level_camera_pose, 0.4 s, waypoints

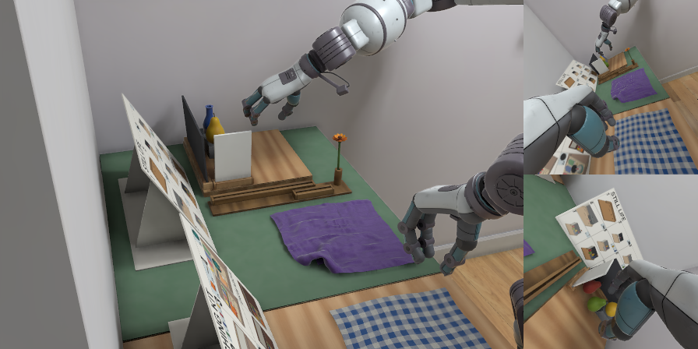R 23 620 1339, -25 87 43, -92 -7 -40, 62, tips 21 17 153, 30 99 155, 5 99 154. L 288 572 702, 0 100 0, 56 0 -83, 23, tips 22 -36 154, 30 -80 155, 6 -80 154. Base. Camera 807, 0 51 86, 100 -1 0
R506655585475587543408493460062t500500500i500500500m500500500 L572643425500600500556500417023t500500500i500500500m500500500 B500500500

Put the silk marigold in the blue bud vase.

R530656574455553572413494451062t500499500
